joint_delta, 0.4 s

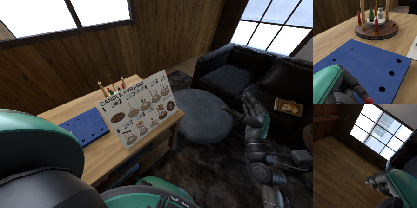R joints -18 9 -4 131 37 -6 61, 467 -139 305, 64 75 16, 75 -65 10, 96, tips 15 -12 123, 21 106 124, 4 106 125, -13 107 122, -28 104 102. L joints -38 15 68 93 91 -76 -35, 130 560 61, 20 -47 -86, -92 -40 1, 2, tips 15 -33 124, 16 -58 125, 6 -43 72, -10 -40 64, -21 -39 58. Torso joints 276. Base. Head 22 43. Camera 116 31 595, 61 27 -74, 37 -93 -3

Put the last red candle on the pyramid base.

R501499500500500500500500 L484523529538512480557498t501489496i501510497m500500496r500500496l501499496
